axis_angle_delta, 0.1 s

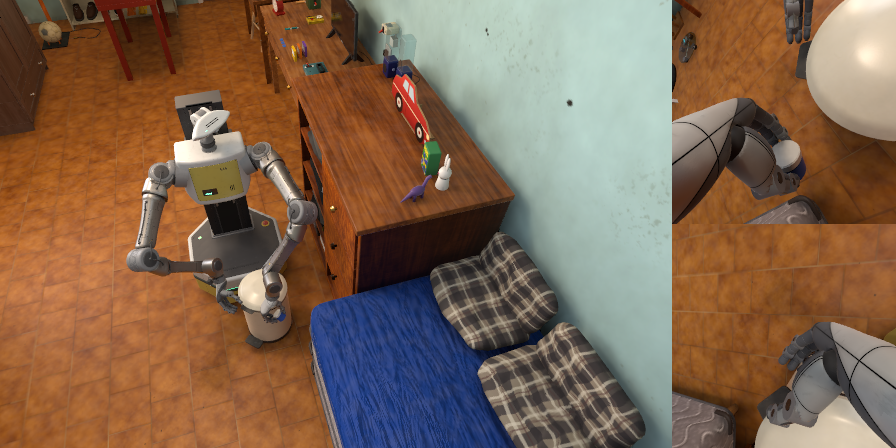R 515 -49 377, 65 64 -42, 0 -55 -84, 59, tips 12 13 134, 25 88 136, 6 89 135, -11 89 131. L 638 137 413, 15 45 -88, -8 89 45, 38, tips 14 -21 134, 25 -76 135, 7 -76 135, -11 -70 131. Camera 1747 93 2315, -63 19 -76, 29 96 0

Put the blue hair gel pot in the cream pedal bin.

right position: 1.7 2.3 -0.9; rotation: -0.51 -0.47 0.72 0.9; thumb: 0.0 0.0 0.0; index: 0.0 0.0 0.0; ring: 0.0 0.0 0.0
left position: 0.0 0.0 0.0; gripper: 2.3; thumb: 0.0 -1.5 -0.2; index: -0.1 0.9 -0.2; middle: 0.0 0.4 -0.1; ring: 0.0 -0.1 0.0
